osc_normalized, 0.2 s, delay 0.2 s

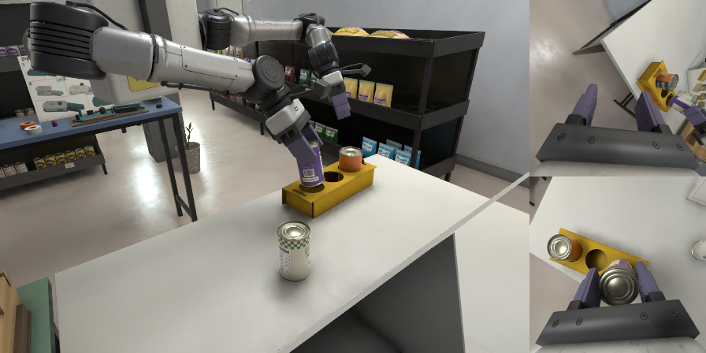R 593 38 134, 52 25 -82, 44 -90 0, 53. L 470 341 121, 56 -19 -80, 45 -75 49, 60. Base. Camera 999 -463 411, -66 60 -46, 69 72 -6

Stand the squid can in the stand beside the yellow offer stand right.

[0.003, -0.005, -0.023, 0.000, 0.000, 0.000, 0.09, 0.000, 0.000, 0.000, 0.000, 0.000, 0.000, -0.27, 0.000, 0.000, 0.000]
